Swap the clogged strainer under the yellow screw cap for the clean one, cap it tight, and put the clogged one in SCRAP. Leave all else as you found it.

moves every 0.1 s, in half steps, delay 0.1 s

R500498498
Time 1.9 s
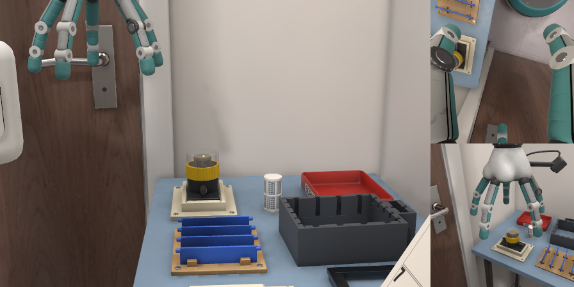C514 R460519439500600500419500559158t500410647i585472647m553573647r447573647l415472647e439396359

R502500498500514500500t500504500i496501500m498497500r502497500l504501500
R506502499500538500500t500507500i493502500m496494500r504494500l507502500
R510504502500562500500t500510500i491503500m494492500r506492500l509503500
R512506502500582500500t500510500i490503500m494492500r506492500l510503500
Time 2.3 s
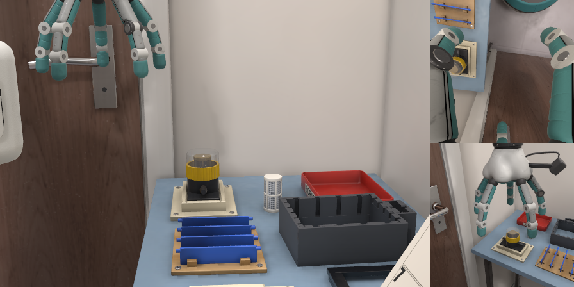C514 R460520439500600500432500574153t500416647i580474647m550568647r450568647l420474647e440396360

R515508505502590500500t500509500i490503500m494492500r506492500l510503500
R521510506502592500500t500506500i490504500m494491500r506491500l510504500
R525514507500594500500t500505500i490504500m494491500r506491500l510504500
R529516510500594500500t500505500i490504500m494491500r506491500l510504500
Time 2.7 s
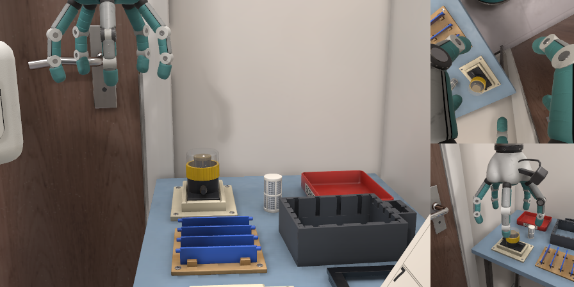C514 R464522441500600500493500600129t500426647i568478647m542558647r458558647l432478647e441397362

R530518512500594500500t500507500i490503500m493491500r507491500l510503500
R532518513500594500500t500507500i489503500m493491500r507491500l511503500
R532518513500594500500t500508500i496501500m497497500r503497500l504501500
R532520511500594498500t500508500i496501500m498497500r503497500l504501500
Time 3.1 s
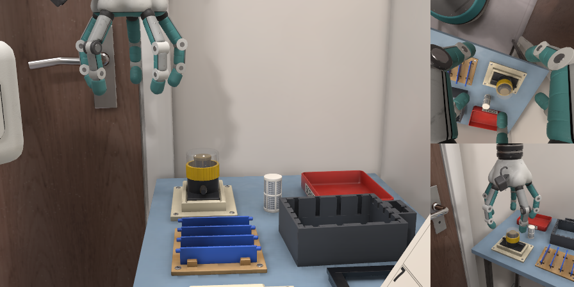C514 R471526444500600500560501580106t500434647i556482647m534547647r465547647l444482647e445400368

R534520511500594498500t500509500i497501500m498497500r502497500l503501500
R534520513502594500500t500500499i494502499m496495499r504495499l506502499
R532518515502592500500t500511499i479507496m487482496r513482496l521507496
R532518513500592500500t500502500i499500500m500499500r500499500l501500500
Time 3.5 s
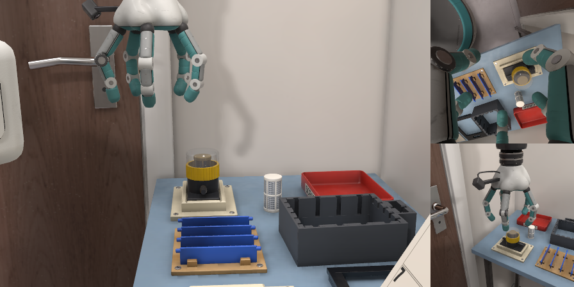C514 R478531448500600500598501521095t500441647i551483646m531543646r469543646l449483646e449404373

R532520513500594498500t500507500i496501500m498497500r502497500l504501500
R534520513500594498500t500498500i510497501m506509501r494509501l490497501
R532518513500594500500
R531516510502594500500t500498500
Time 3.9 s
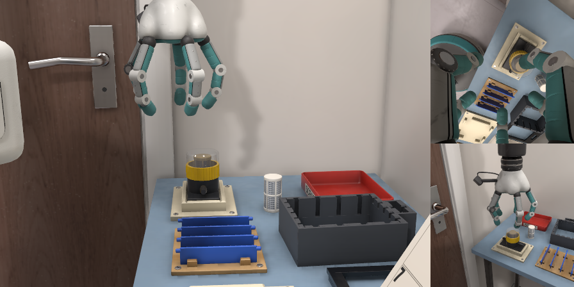C514 R485536451500600499588500452087t500446647i548484646m530541646r471541646l452484646e453408379

R529516510502594498500
R525514509500594498500
R521512506500594500500
R517508506500592500500
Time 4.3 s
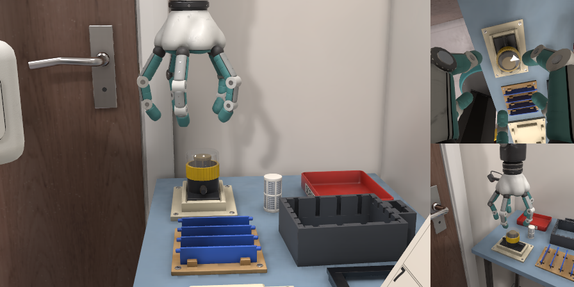C514 R491540454500600500535500406094t500445647i552483646m532545646r468544646l448483646e457412382

R512506502500582500500
R508504502500568498500
R506500501500546498500
hold
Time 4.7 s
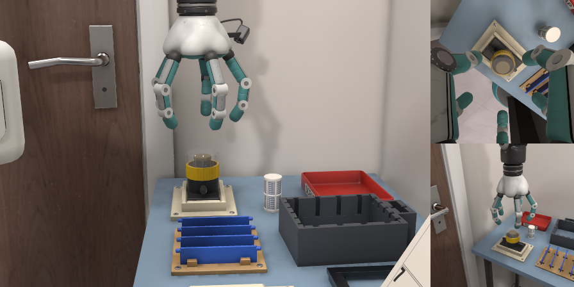C514 R493541455500600500479500402094t500445647i552483646m532545646r468545646l448483646e458414384

hold
R501500496502500500500
hold
Rt500502500i498500500m499498500r501498500l502501500
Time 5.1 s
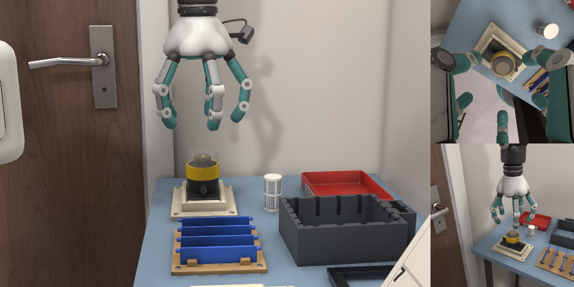C514 R494541455500600500475500403094t500445647i552483646m532545646r468545646l448483646e459414384

R500504498t500506500i495502500m497495500r503495500l505502500
R500512498t500509500i492503500m495493500r505493500l508503500
R500522498t500511500i490503500m494491500r506491500l510503500
R501528496t500504500i496501500m498497500r502497500l504501500
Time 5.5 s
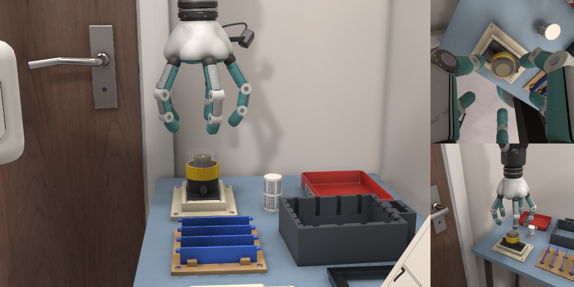C514 R494543456500600500475500403082t500452647i547485646m529540646r472540646l453485646e459415385

R501532496t500508498i489503498m493490498r507490498l511503498
R501534496t500501500i499500500m500499500r500499500l501500500
R500534498t500504501i497501501m498498501r502497501l503501501
R502532498t500504499i493502499m496495499r504495499l507502499
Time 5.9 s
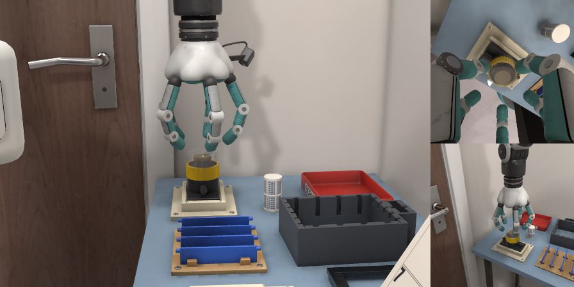C514 R494551455500600500475500403067t500458646i539487646m524533646r476533646l461487646e460418388

R501530496t500516494i477507492m486481492r514481492l523507492
R501528496t500502500i499500500m499499500r501499500l501500500
R500522498t500501502i504499502m501502502r499502502l498499502
R500520498t500500501i495502500m498496500r503496500l505502500
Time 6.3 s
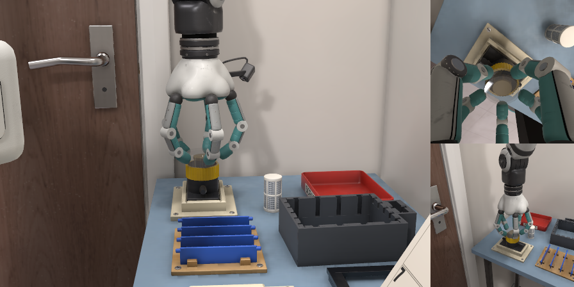C514 R494557455500600500475500403052t500466645i532489644m519527644r480527644l468489644e462422390

R500514498t500515494i477508491m487481491r513481491l522508491
R501508496t500525488i464512480m479470480r521470480l535512480
R501506496t500501500i496502499m498497499r502497499l504501499
Rt500511497i483507493m490486494r510487494l517506493
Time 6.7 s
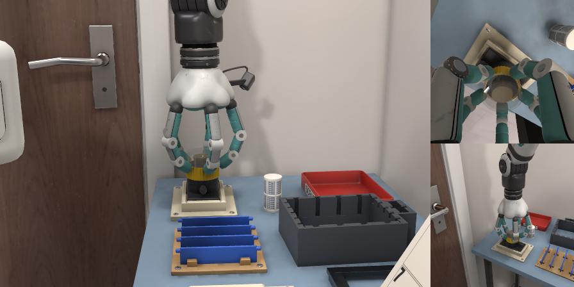C514 R494560455500600500475500403046t500468645i530489645m518525644r482524644l471490645e463423392

R500506498t500521491i471511484m483476485r518476485l529510484
Rt500524488i467512480m480473481r520473481l533511480
hold
Rm481472481l532510481
Rt500522489
R499506496500494500500
R499506496500486500500
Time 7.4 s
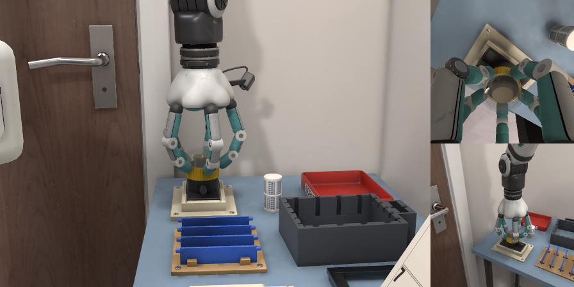C514 R494560456500600500475500403046t500469645i530490645m518526644r482525644l471491644e463424392

R499506496500478500500
R499506496500468500500
R499504496500452500500i468509481m484470481r523474481l531513481
R499504496500434500500
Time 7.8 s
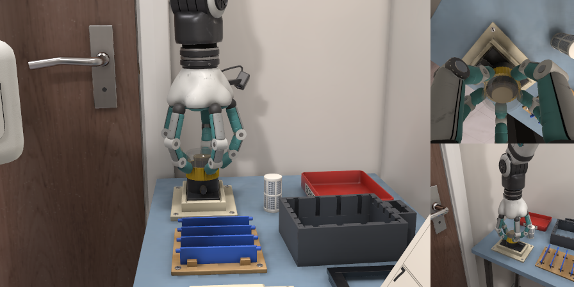C514 R494560456500600500490500401046t500469645i530492645m516527644r480524644l471489645e463424392

R499506496500414500500
R499504494498400500500
R499504494498392500500
R501506494500392502500
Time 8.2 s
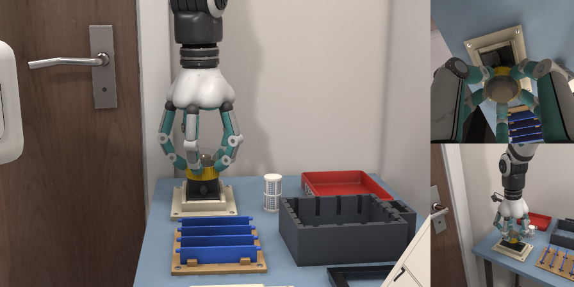C514 R494560456501600500547500412046t500469645i530490645m518525644r482525644l471491644e462424392

R501504494500392502500
R501504494500392500500
R501506494500392500500
R501506494500392500500
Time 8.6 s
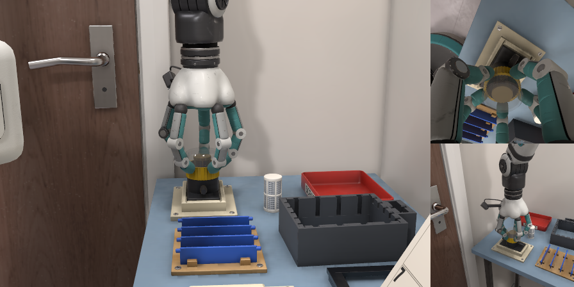C514 R494560455500600500596500473046t500469645i530490645m518525644r482525644l471491644e463424392

R501504496500392500500
R501504496498394500500
R501506496498394500500i468512481r521474481
R501506496500392500500
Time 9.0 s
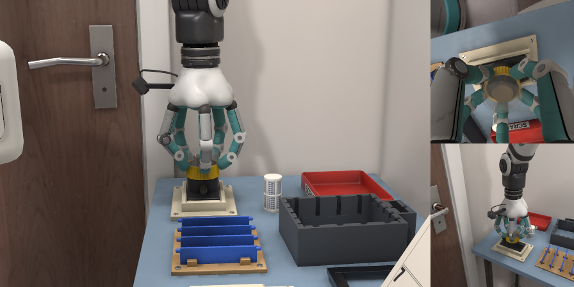C514 R494560455500600500587500550046t500469645i530489645m518525644r483525644l471491644e463424392

R501504496500392500500
R501504496500392500500
R501506496500392500500
R501506496500394500500
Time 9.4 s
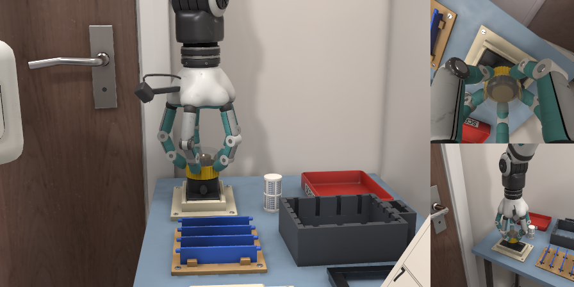C514 R494560456500600500524500597046t500469645i530490645m518525645r483525644l471491644e463424392

R501504496500394500500i468513480r520473481l531510481
R501504496500392500500
R501506496500392500500
R501506496500392498500
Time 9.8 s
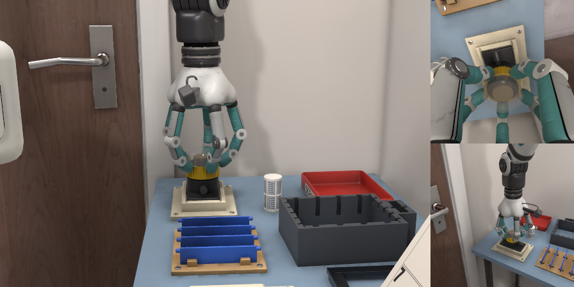C514 R494560456500600500448500585046t500469645i530490645m518525645r483525644l471491644e463424392

R501504496500392498500t500516493i476510488m486479488r515481488l523508488
R501504496500394500500t500505498i493503497m496493497r505494497l507502497
R501506496500394500500t500499500i500500501m500500501r500500501l500500501
R499506496500392500500i500499500m501500500r500501500l499500500
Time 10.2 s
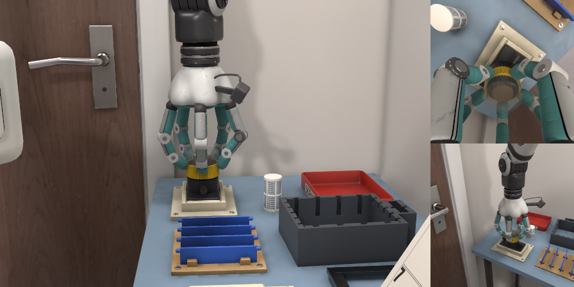C514 R494559456500600500402500522047t500469645i530490645m518526645r482525645l471491645e463424392

R499504496500396500500t500499500i500499500
R499504496500432500500t500499500i500500499m501500500r500500499
R499502496500474500500t500499500i501500500m501500500r500501500l499500500
Rt500499500i501500500
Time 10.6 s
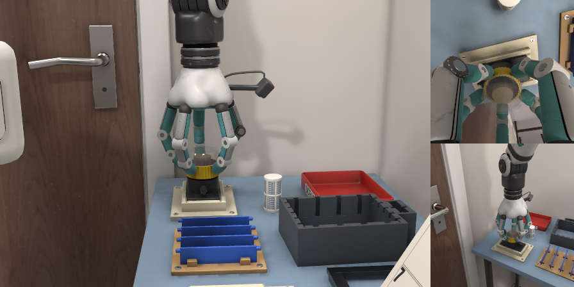C514 R494560456500600500410500456051t500467645i532489645m519528645r481527645l469490645e463424392

R501500496500504500500
R500498498500540500500
R500498498500582500500
R501498496500602500500
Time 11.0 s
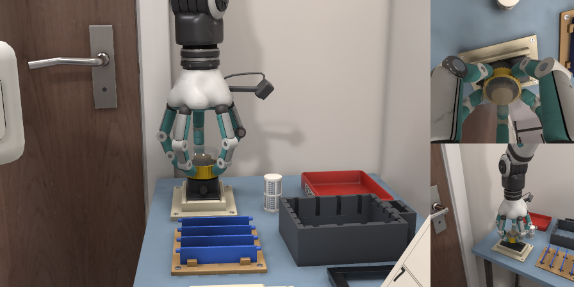C514 R494560455500600499406500465052t500466645i533489645m520528645r481528645l468490645e463424392

R501498496500604500500
R500496498500606498500r500499500l501500500
R500498498500606498500
R500498498502606500500
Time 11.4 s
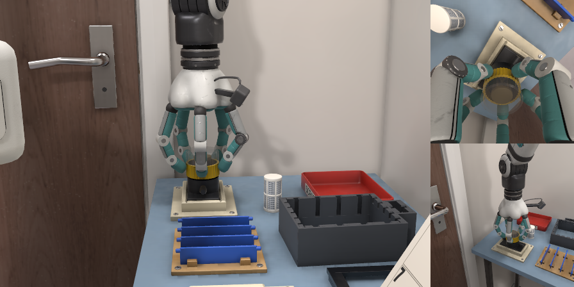C514 R494560455500600500409500541052t500466645i533489645m520528645r481528645l467490645e463424392

R501498496502606500500
R501498496500606500500l501500499
R501498496500606500500t500501500
R500498498500606500500
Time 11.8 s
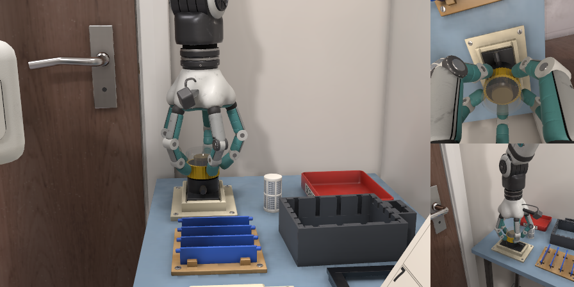C514 R494560455500600500466500594052t500466645i533489645m520528645r481528645l468490645e463424392

R500498498500606500500
R500498498500604500500
R500498498502604500500l501499500
R500498498502606500500
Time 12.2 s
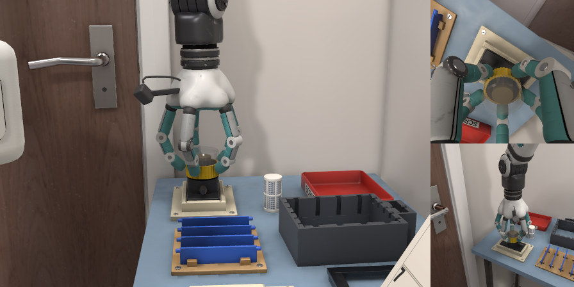C514 R494560455500600499543500590052t500466645i533489645m520528645r481527645l468490645e463424392

R501498496500606500500
R501498496500606500500
R500498498502606500500
R500498498502606500500
